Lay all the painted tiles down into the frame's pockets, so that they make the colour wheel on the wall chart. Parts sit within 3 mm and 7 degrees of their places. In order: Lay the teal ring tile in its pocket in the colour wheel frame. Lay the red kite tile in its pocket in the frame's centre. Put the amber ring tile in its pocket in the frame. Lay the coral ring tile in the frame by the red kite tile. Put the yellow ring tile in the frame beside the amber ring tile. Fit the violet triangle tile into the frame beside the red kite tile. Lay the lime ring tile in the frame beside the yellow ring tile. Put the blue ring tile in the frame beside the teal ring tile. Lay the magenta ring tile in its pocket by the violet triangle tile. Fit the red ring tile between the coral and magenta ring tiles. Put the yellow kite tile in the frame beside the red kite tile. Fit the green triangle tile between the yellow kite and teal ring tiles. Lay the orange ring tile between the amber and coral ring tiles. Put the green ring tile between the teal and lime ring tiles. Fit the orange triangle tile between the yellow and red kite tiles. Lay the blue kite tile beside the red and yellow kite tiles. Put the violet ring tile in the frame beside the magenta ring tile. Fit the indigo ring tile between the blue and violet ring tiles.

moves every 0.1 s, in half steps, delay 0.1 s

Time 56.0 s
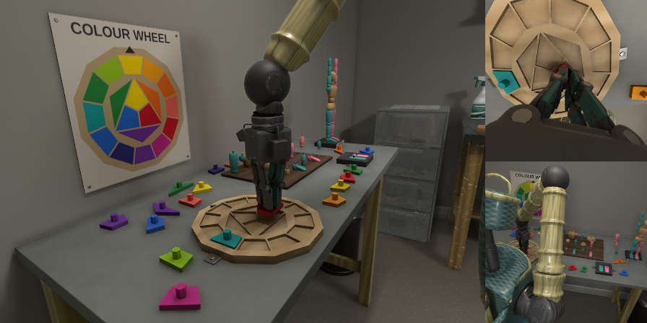C515 R513556390500600501591500542008e591407406

R500516502499500498500e493516521
R500514500e493514519
R500512500500500500500e493510511
R500512500e493506502
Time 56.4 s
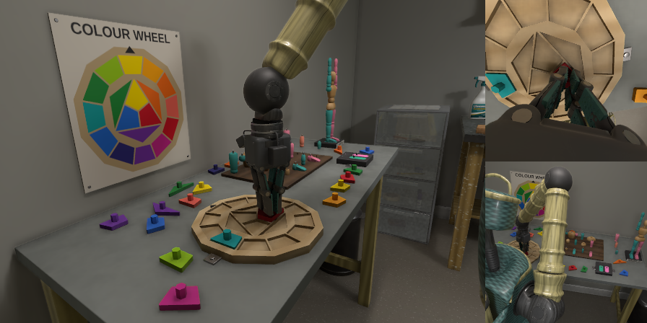C515 R513559390501600500591499542008e589410410

hold
hold
R500502500500500500514
hold
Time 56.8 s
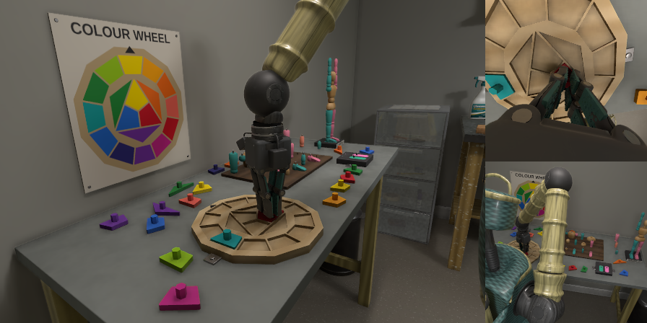C515 R513560390500600500591500542009e589411411

hold
hold
R500496498
R500484500
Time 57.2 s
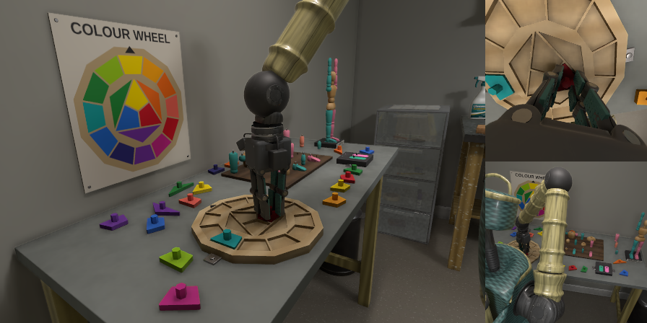C515 R513561390500600500591500542022e588411411

R502470500
R515458508500502500500
R529458515500506500528
R548472524500508500500e549472512
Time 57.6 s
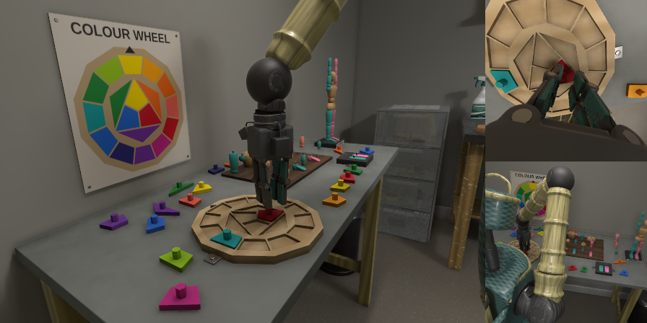C515 R515553391500600500591500541022e593407411

R566492532500510500500e550474514
R579500541500514500500e553472513
R586500543500516500500e557472512
R590500546500516500500e559472510
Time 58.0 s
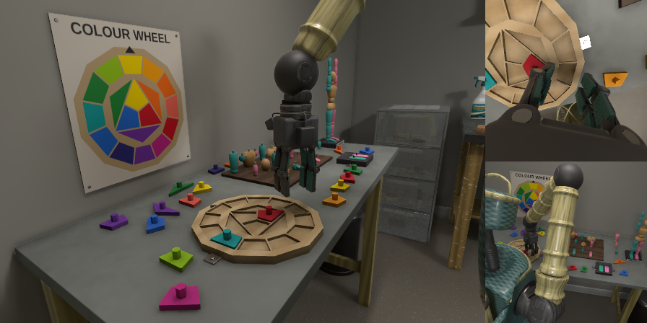C515 R533551400499600500595501531050e608399414

R588500546500516498500e557476510
R577500539500514498500e552480508
R564502532500512498500e542484504
R545504525502508499500e526490502
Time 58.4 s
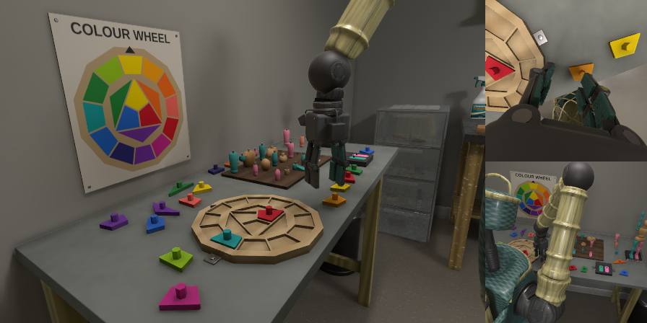C515 R549551408499600500598501522050e617396416

R531510518502506499500e510496502
R517518508e494502499
R507520504500502500500e484506498
R502516500e484504498
